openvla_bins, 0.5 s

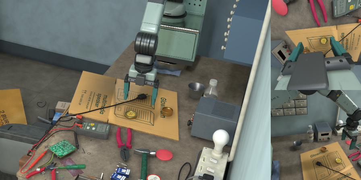R 17 30 1681, -10 86 50, -97 -19 13, 94. Camera 1006, 10 -86 -50

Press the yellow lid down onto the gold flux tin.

121 133 149 128 128 128 195
